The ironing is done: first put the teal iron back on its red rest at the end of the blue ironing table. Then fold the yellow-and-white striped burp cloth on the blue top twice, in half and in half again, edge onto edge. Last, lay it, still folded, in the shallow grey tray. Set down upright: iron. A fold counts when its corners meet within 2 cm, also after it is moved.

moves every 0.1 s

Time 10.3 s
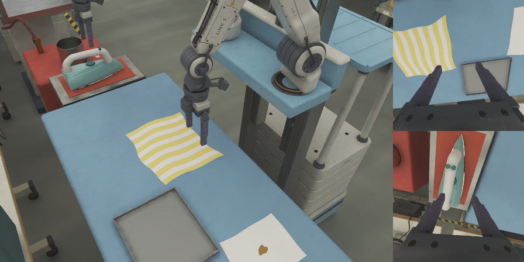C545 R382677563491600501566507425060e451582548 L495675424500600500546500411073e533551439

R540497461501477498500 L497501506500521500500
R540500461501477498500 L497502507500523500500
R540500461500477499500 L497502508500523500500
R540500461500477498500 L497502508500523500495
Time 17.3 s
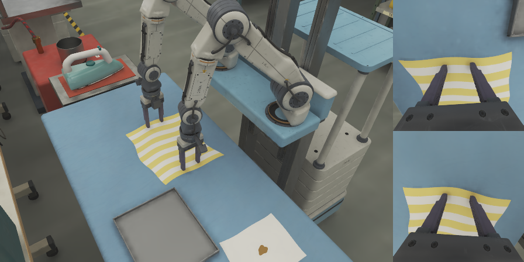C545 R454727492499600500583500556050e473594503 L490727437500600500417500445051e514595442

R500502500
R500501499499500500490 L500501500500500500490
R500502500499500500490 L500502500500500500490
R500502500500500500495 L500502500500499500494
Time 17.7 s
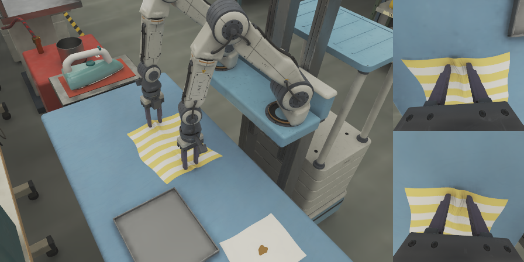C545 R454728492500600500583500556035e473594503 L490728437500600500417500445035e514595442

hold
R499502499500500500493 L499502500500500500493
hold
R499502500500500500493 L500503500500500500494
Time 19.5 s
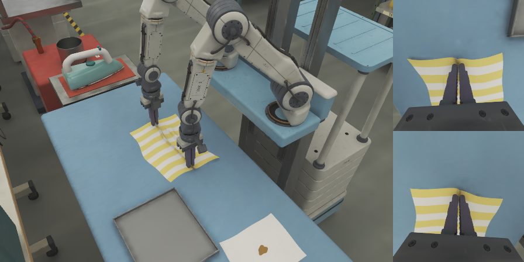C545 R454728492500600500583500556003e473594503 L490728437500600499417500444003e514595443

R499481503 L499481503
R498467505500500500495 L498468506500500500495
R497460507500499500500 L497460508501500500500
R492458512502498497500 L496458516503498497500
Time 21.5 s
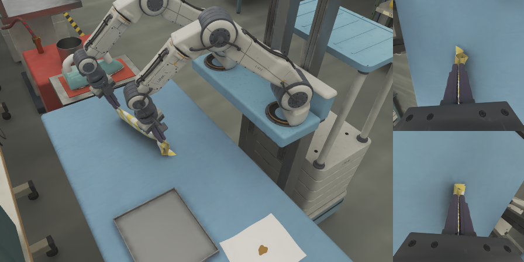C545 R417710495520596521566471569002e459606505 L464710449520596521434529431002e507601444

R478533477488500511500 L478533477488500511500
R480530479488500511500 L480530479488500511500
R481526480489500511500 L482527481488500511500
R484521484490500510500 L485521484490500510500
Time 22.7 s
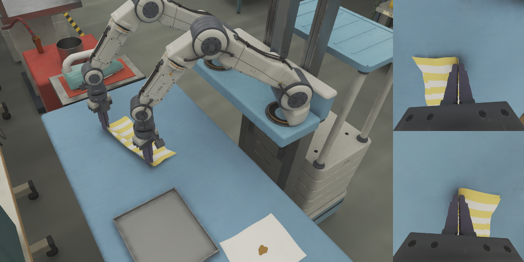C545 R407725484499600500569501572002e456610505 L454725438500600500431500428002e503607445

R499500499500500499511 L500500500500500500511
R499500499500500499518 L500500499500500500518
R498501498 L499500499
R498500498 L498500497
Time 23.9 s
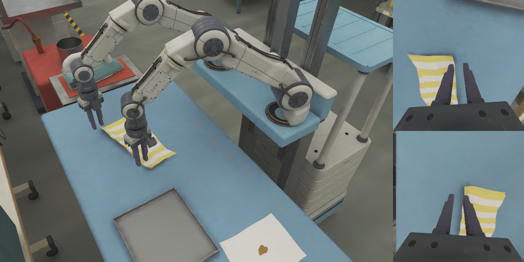C545 R402716479500600500569500572020e457610504 L450716434500600500431500428020e505605443

R539483531 L535483535
R543491534 L538491539
R539496530 L534497534
R530498522 L526499526
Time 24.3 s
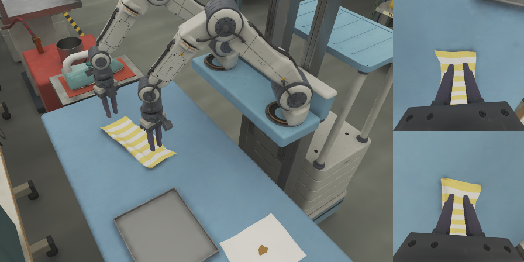C545 R416712489500600499569501572020e465597510 L462712446500600500431499428020e513595450

R518499513 L515499515
hold
hold
hold
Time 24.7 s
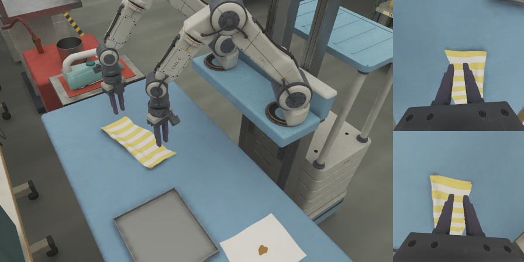C545 R421712493500600500569500572020e468595512 L465712450500600500431500428020e515593452

R498508499 L501508496
R497518497 L502518493
R496529496 L503529490
R497535496 L503534490
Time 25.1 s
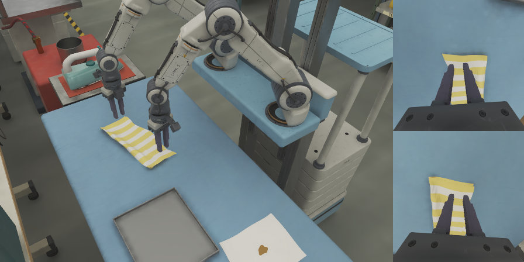C545 R420718492500600500569500572020e465598510 L466718448500600500431500428020e512596451

R498533498 L502533492
R499527499 L501528496
R500516500 L500517499
hold
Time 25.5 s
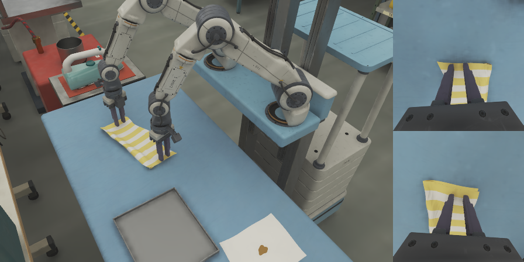C545 R419727491500600500569500572020e460604508 L467727446500600500431500428020e507602449

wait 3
R500500500
R499501500 L501500499
L501501499499500500500
R500502500
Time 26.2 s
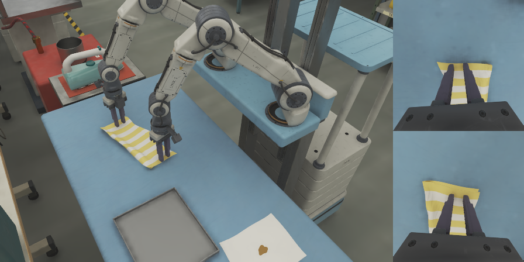C545 R419727491500600500569500572020e459605508 L467727446500600500431500428020e506602449

R500502499 L499502499
R499502497 L497502497
R496502495 L495502495
R495502494 L494502494
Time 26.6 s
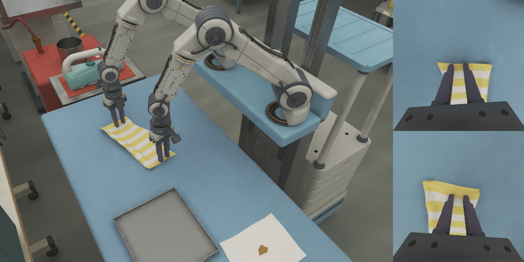C545 R419728491500600500569500572020e459605507 L466728445500600499431499428020e506602449

R495502494 L494502494
R496502496
hold
hold
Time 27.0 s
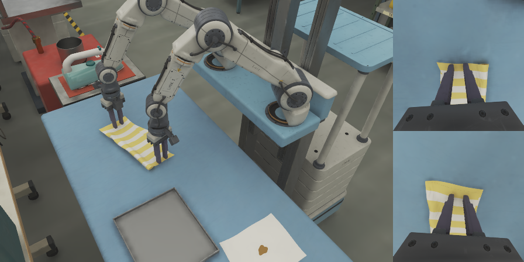C545 R418728490500600500569500572020e459606507 L464728444500600499431499428020e505603448

hold
R499492499 L500493499
R500482499500501500500 L499482499
R503470498500505500500 L497470500500496500500
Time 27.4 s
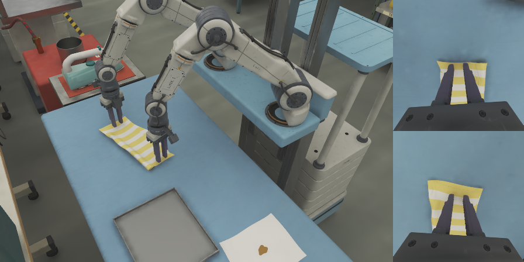C545 R417724489500600500569500572020e460605507 L464724444500600499431499428020e507602448

R507465497500509500503 L493465503500492499503
R510471496500514500500 L489471505500486498500
R513480495500518500500 L486480506500482497505
R515490494500521500500 L484490506500479497500
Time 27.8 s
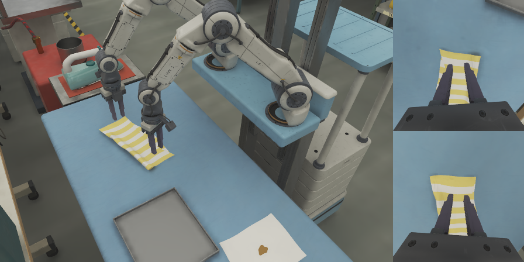C545 R421715488500600500581500559023e466598508 L461715445502600499444501417025e510598449

R515495494500522500504 L484495506500478497500
R515498494500523500500 L484498507500478497500
R515499494500523500500 L484499507501478497504
R515499494500522500500 L483500507501478497500
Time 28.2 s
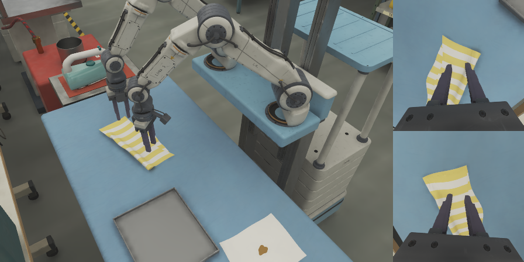C545 R426714486500600500594500535027e469595507 L455714448506600501468503405029e507601450

R516499494500522500504 L483500506500479497500
R516499494500522500500 L483499506500479497500
R516499494500522500500 L483499507500479497504
R515499494500522500500 L483499507500478497500
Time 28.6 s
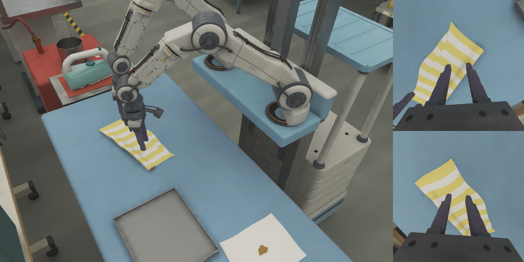C545 R432714484499600500600501509031e472593506 L449714450509600503493503400033e503606451

R515500494500522499504 L483500507500478497500
R515500495500522500500 L484500507500478497500
R515499494500522500500 L484499507501479497504
R515499494500522500500 L483499507501479497500
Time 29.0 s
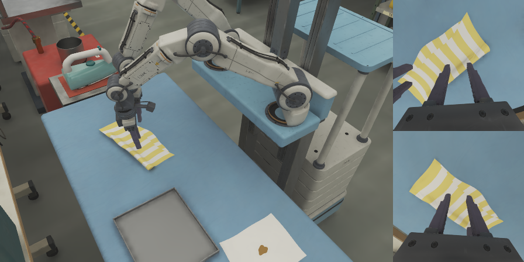C545 R437714482499600500598501483035e475592505 L443714452512599506519503402037e499612451

R516499494500523500504 L483499507500479497500
R516500494500523500500 L483500507500478497500
R516499494500522500500 L483499507500478497504
R515499494500522500500 L483499507500478497500
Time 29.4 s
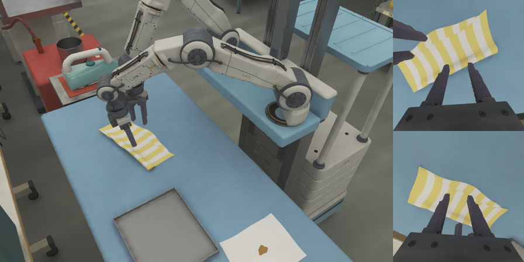C545 R442713479499600500590501457039e478590504 L437713455514599509544502410041e495618451

R515499494500522499504 L483499507500479497500
R515500495500521499500 L484499507500479497500
R514500495500520500500 L485500506500481497503
R512500496500516500500 L487500505500484498500
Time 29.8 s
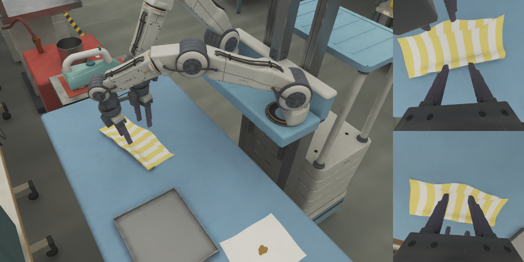C545 R447713478500600501577500436043e480589503 L432713457515598513565500424044e492626451

R508499497500512500500 L491500504501488499500
R504499498500507500500
L498500501500497500500
L499500500
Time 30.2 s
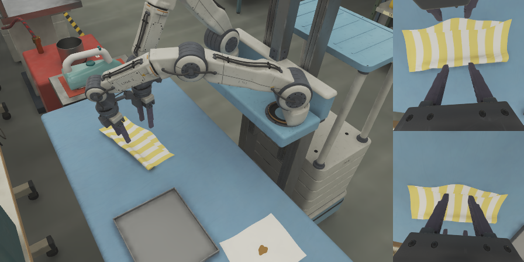C545 R449713477500600501571501429043e481589502 L430713458515598514571500430044e491629451

hold
hold
R500508499 L500507500
R499517499 L499516499501500500500
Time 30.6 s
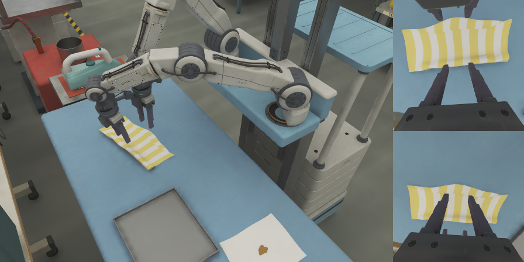C545 R449714477500600501571501429043e481589502 L430714458515598514571499429044e491629451

R499526499 L499526499
R499530499499500500500 L499530498
R499529499 L499528500
R500524499 L499523500
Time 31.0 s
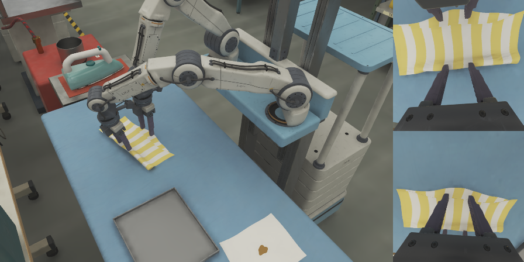C545 R448724476500600500571500430043e476595498 L430724458515598515571500429044e489635451

R500514500 L500514500
R500506500 L500506500
hold
hold
L500500500
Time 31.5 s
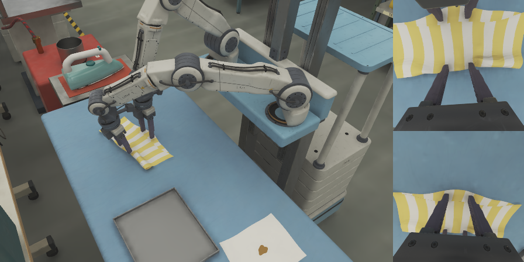C545 R448727476500600500571500430043e474597496 L430726458515598515571500429044e489638451

hold
R500501500 L501502500
R500502500501499499500 L501503501
R501503500 L501505501
R501503500 L501505502500499500500
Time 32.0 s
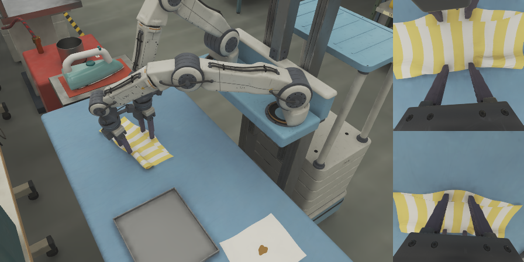C545 R448728476501600501572500430043e473598496 L430727458515598515571500430044e488638451

R501503500500500500500 L501505501
R500504500500500500493 L501506501500500500492
L502505501
R500504501500500500490 L502504501500500500490
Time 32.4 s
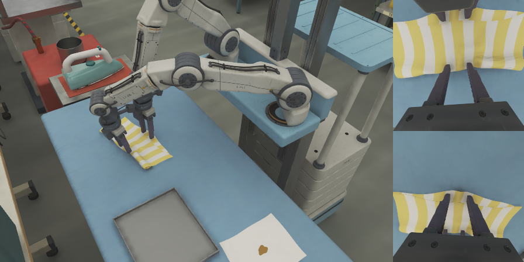C545 R448728476500600500572500430033e473598496 L429727458514598515571501430035e489637451

L502504500500500499493
R500503500500500500490 L502504500500500499490
R500503500500500500490
R501502501500500500494 L502504500499500499491
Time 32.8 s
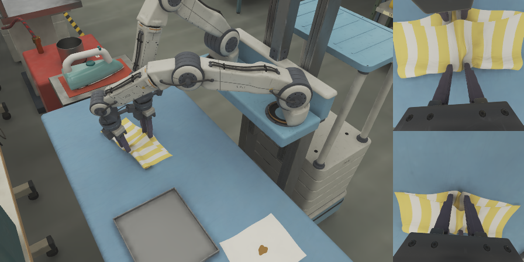C545 R448728476500600500572500430019e473598496 L430727458513598515571501430019e489637451

R500503501
R500503500500500500493 L501505500500500499494
L502504500
R501502501500500500493 L502504500500500499493
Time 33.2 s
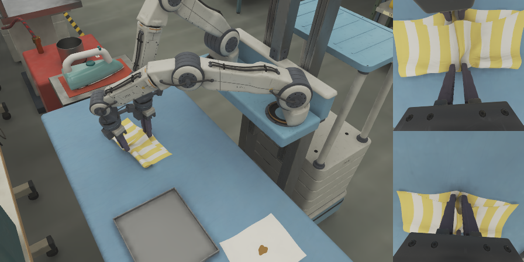C545 R448728476500600500572500430006e473598496 L430727458514598515571501430009e489637451

R500502501500500500494 L502504500500500499493
R500503500500500500495
R501503500
R501503501
hold
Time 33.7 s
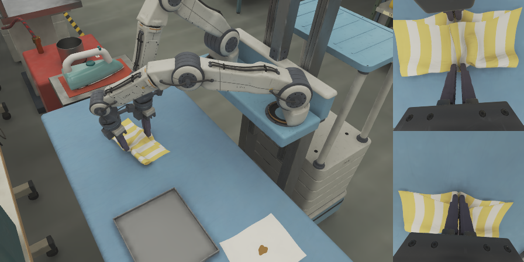C545 R448728476500600500572500430002e473598496 L430727458514598515571501430009e489637451

R500502500 L502505499
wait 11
L502504499
hold
L502503499
hold
hold
L501502499
hold
L501501499
hold
L501500500
hold
L500499500
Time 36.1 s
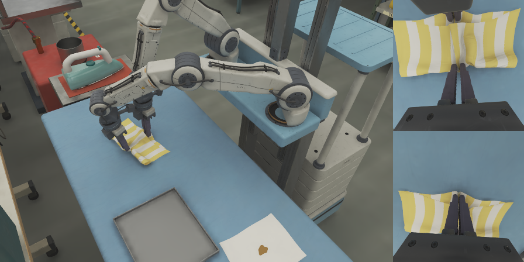C545 R448728476500600500572500430002e473598496 L430727458515598515571500430007e489637451

L500498500
hold
hold
hold
R500497501501500501500 L499495499500500502500
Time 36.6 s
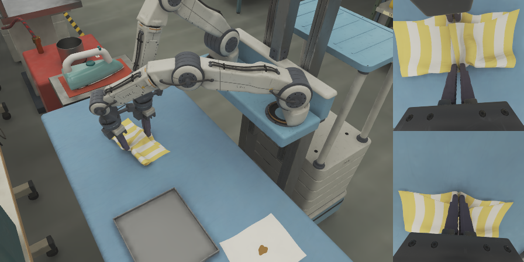C545 R448728476500600500572500430002e473598496 L430727458515598515571500430007e489637451

R500491501502501502500 L498490499500500504500
R500484502503500503500 L497485499500500506500
R500480503504500504500 L497482499500499507500
R500480503504500504500 L496483499500499507500
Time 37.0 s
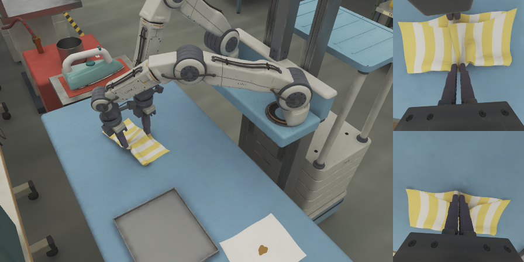C545 R448723477497600503572504430002e476595497 L429723458509598515571504430007e491630451

R500483503504500503500 L497485499500500506500
R500489502 L497491499500500504500
L498496499
hold
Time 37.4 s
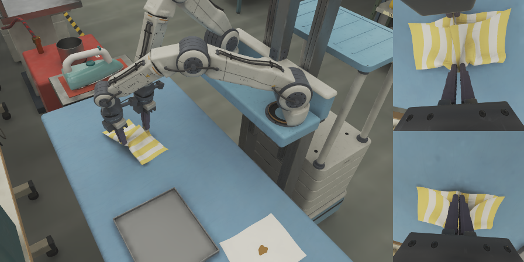C545 R447719477494600506571509430002e480592498 L429719458504599516571508430007e493625451

hold
hold
R500494502503500502500 L498493500502500502500
R499487503505500505500 L497486502506500505500
R497478505509500509500 L495477504510500509500
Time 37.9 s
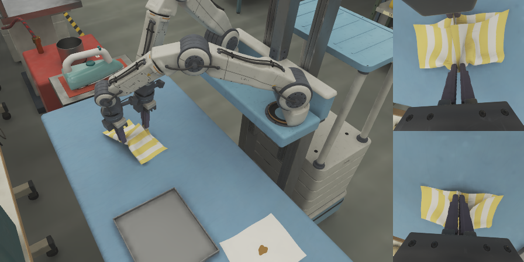C545 R447716478490599509571513431002e481591498 L428716459501598520571513431007e493623450

R495474507512500512500 L493473506513500512500
R492472509515500514500 L491472508515500514500
R490473510516500515500 L489472509515501515500
R489474511516501516500 L488474509516500516500
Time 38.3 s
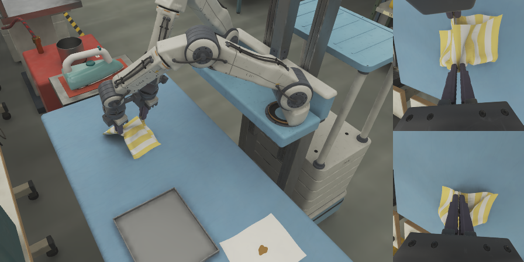C545 R444707481475593525567536435002e488588497 L426707462486592536566536434007e498614446

R489476511516501517500 L488476510516500517500
R488477512516500517500 L488478510516500517500
R488480512516500517500 L487479511516500517500
R487482513516500516500 L486481511516500517500
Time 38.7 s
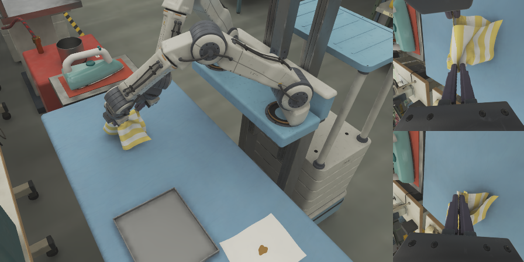C545 R440699485457580542557560444002e492588493 L422699466470579553557560444006e502609443

R487483513516500516500 L486482512516500517500
R486485513516500516500 L485484513516500517500
R485486514516500517500 L484486514516499517500
R485488515516500517500 L484488514516499517500
